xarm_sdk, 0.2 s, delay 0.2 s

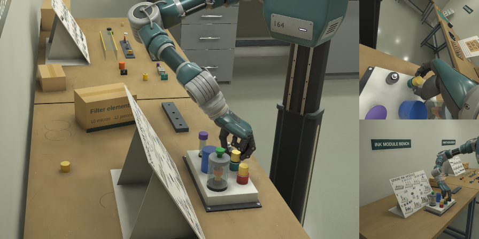R 360 18 86, 0 0 -100, -54 84 -1, 26, tips 14 27 124, 24 67 125, 7 68 125, -10 42 56, -22 42 51. Base. Camera 1502 671 803, -72 -54 -43, -61 79 5
arm.set_servo_cartesian([359.5, 17.9, 85.6, -179.7, 0.1, -147.4])
arm.set_gripper_position(226)
arm.move_thumb(14.0, 27.0, 123.6)
arm.move_index(24.4, 67.3, 125.0)
arm.move_middle(6.8, 67.7, 125.4)
arm.move_ring(-9.9, 41.9, 56.2)
arm.move_little(-22.0, 41.9, 50.8)
base.move(0.0, 0.0, 0.0)

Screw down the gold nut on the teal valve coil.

arm.set_servo_cartesian([358.5, 19.2, 87.2, -179.7, 0.0, -91.3])
arm.move_thumb(14.1, 26.8, 123.7)
arm.move_index(24.3, 67.1, 124.8)
arm.move_middle(6.8, 67.9, 125.2)
arm.move_ring(-10.4, 41.3, 56.9)
arm.move_little(-21.3, 41.0, 51.7)
base.move(-0.1, -0.1, 0.0)
